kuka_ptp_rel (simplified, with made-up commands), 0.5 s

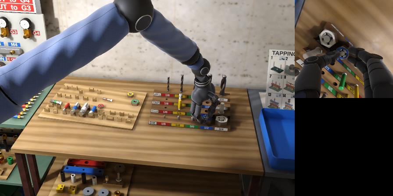R joints 26 122 -96 75 -26 29 -12, -5 -1187 53, -5 -21 -98, 16 96 -21, 22, tips 0 -23 176, 15 22 177, -15 22 178. Torso joints 663. Base. Camera -827 -118 967, 64 -56 -53, -66 -76 1

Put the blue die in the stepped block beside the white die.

PTP_REL {A1 -0.04, A2 0.00, A3 0.09, A4 0.07, A5 -0.05, A6 -0.04, A7 0.03}
GRIP(25.3)
SET_thumb({thumb_x 0.0, thumb_y -22.1, thumb_z 8.9})
SET_index({index_x 0.0, index_y 12.3, index_z 2.7})
SET_middle({middle_x 0.0, middle_y 15.8, middle_z 4.6})
